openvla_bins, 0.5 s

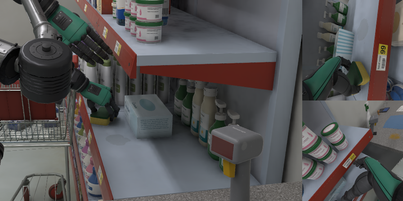R -149 -155 1158, 39 33 86, 64 57 -51, 96, tips 15 -12 123, 21 106 124, 4 106 125, -13 107 122, -28 104 102. L -158 52 1540, 17 64 75, -94 -13 32, 41, tips 15 -14 125, 24 -69 126, 7 -70 126, -10 -40 65, -21 -40 59. Camera 564, 3 -95 -32

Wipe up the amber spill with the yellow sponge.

128 128 128 128 128 128 255 128 128 128 128 128 128 128 128 128 128 128 128 128 128 128 128 126 127 128 128 128 213 128 148 128 128 105 128 127 104 128 128 128 128 128 128 129
